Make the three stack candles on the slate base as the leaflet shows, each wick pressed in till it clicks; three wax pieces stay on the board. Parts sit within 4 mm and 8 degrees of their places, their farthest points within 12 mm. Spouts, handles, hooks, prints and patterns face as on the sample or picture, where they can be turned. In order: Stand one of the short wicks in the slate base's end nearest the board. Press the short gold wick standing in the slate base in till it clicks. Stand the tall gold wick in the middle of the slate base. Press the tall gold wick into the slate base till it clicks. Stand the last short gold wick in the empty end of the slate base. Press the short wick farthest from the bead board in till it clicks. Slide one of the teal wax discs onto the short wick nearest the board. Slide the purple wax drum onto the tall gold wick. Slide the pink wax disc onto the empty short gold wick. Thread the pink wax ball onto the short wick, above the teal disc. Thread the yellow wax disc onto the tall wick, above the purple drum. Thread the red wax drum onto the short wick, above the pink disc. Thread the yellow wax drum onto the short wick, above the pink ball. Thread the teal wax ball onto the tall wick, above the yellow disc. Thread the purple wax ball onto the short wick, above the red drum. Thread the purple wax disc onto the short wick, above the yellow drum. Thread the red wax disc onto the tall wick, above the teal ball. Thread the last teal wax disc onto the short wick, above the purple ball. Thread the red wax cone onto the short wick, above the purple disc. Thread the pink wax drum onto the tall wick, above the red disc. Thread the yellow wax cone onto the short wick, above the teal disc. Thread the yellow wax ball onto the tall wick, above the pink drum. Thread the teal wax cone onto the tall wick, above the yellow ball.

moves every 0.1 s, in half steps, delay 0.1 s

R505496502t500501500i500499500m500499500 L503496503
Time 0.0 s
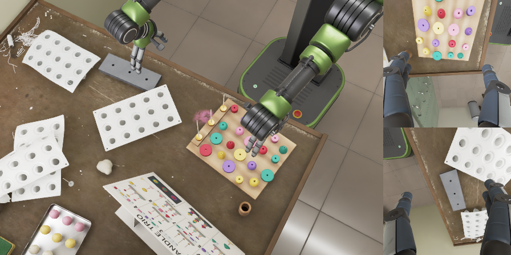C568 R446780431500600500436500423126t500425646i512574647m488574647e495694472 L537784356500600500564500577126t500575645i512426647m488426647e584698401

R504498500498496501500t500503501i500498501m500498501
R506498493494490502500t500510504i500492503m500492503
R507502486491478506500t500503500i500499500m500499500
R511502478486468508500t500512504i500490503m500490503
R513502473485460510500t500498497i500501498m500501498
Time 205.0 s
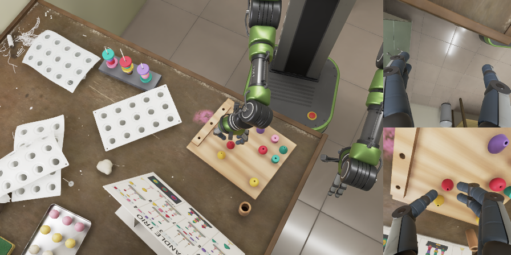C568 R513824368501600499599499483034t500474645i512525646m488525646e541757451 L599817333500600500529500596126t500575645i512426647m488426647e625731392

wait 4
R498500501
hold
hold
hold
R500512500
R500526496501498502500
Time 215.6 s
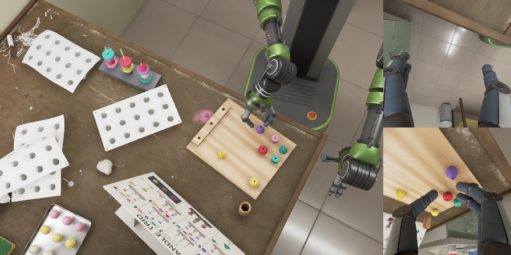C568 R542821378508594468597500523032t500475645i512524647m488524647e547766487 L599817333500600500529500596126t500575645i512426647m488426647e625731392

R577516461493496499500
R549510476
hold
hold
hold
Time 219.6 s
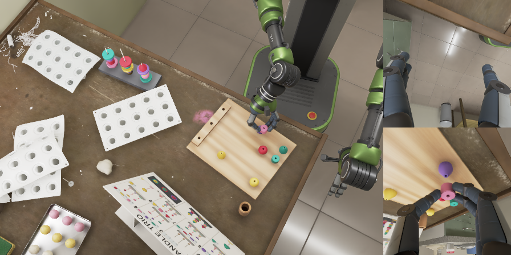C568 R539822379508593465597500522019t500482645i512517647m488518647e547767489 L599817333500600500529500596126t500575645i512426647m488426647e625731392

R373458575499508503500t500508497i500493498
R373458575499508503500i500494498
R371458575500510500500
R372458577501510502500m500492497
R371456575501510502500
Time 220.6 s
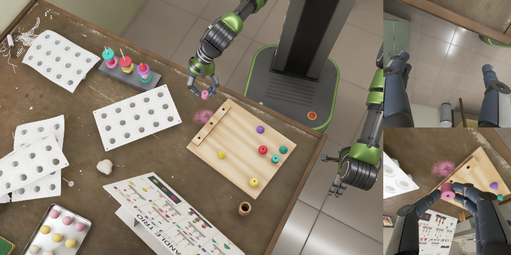C568 R485805409504593464599500511018t500482645i512517646m488518647e552766498 L599817333500600500529500596126t500575645i512426647m488426647e625731392

R372458577501510502500
R371456575500508500500
R371458575500508500500
R373458577501508502500
R373456577501510502500
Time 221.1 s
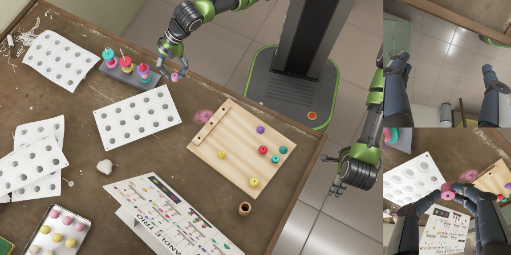C568 R459797423502593464600499505018t500482645i512517646m488518647e544767490 L599817333500600500529500596126t500575645i512426647m488426647e625731392

R373456577501510502500
R373456577501510502500
R373458577501508502500
R375460574501508502500
R378464573500508500500
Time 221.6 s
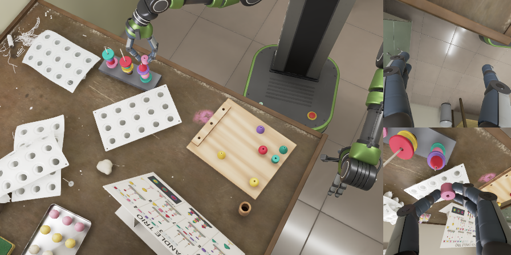C568 R433789438500593464600500499018t500482645i512517646m488518647e526764485 L599817333500600500529500596126t500575645i512426647m488426647e625731392

R398476562500508500500
R424490548
R455498529501504502500
R480500514
hold
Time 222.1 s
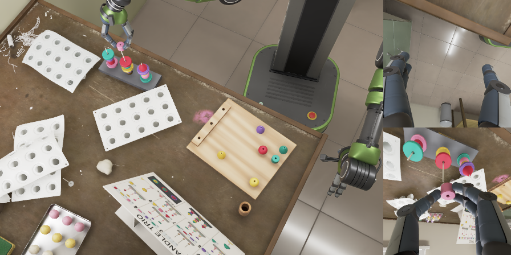C568 R416786447499593464600499495018t500482645i512517646m488518647e514761485 L599817333500600500529500596126t500575645i512426647m488426647e625731392

hold
hold
hold
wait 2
R504496500
hold
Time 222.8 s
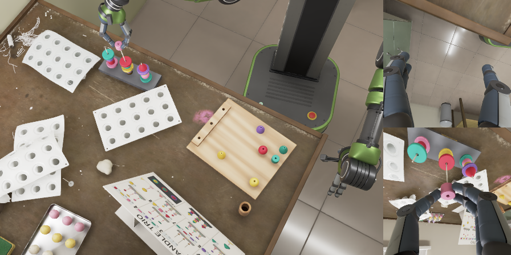C568 R415786448498593464600500494018t500482645i512517646m488518647e515761485 L599817333500600500529500596126t500575645i512426647m488426647e625731392

hold
hold
R503508501502500499500
R501516502506500498500
R501524502
R500528500
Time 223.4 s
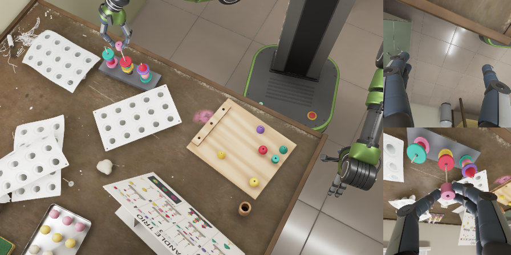C568 R416787448498594465600500494018t500482645i512517646m488518647e515761485 L599817333500600500529500596126t500575645i512426647m488426647e625731392

R503544501
R503560501
R503580501i500493497m500493498
R503590501
R504580500
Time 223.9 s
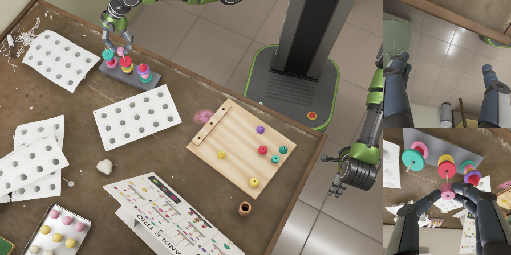C568 R415799448499594466600499495018t500482645i512517646m488518647e517761485 L599817333500600500529500596126t500575645i512426647m488426647e625731392

R504560500t500505499i500496499m500495499
R503536501t500502500i500499500m500498500
Rt500499500i500501500m500501500
Rt500498500i500502500m500502500
Rt500497500i500503500m500503500
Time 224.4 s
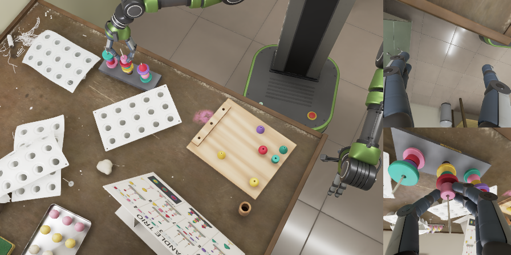C568 R415809448499594466600499494021t500480646i512518646m488519647e518762485 L599817333500600500529500596126t500575645i512426647m488426647e625731392

Rt500496500i500504500m500504500
Rm500504500
Ri500503500
Rm500501499
hold
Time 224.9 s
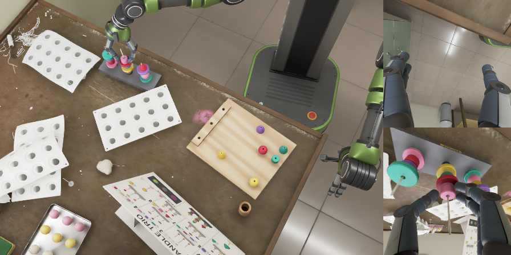C568 R415809447499594466600499494030t500476646i512523646m488523647e518762485 L599817333500600500529500596126t500575645i512426647m488426647e625731392

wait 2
R503476501
R503452501
R504416500502500499500
R507390495
R525380477506500500500
